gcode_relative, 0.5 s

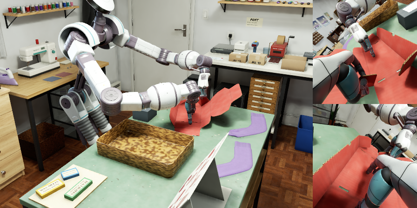R 735 -101 21, 7 3 -100, -13 99 2, 74, tips 20 -9 152, 22 118 155, 8 54 93. L 766 98 63, 8 1 -100, -23 97 -1, 0, tips 24 -47 133, 28 -64 136, 9 -56 79. Base. Camera 1056 -1731 843, -29 87 -41, 95 32 0

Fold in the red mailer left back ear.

T1 G91 G1 X0.0 Y0.0 Z0.0 A0.0 B0.0 C0.0 S59.3
T1 M100 (index) 1.2 -3.2 1.1
T2 G91 G1 X7.5 Y3.4 Z3.0 A0.6 B-2.7 C2.3 S0.0
T2 M100 (thumb) -3.5 20.8 11.9
T2 M100 (index) -4.9 -21.8 15.5
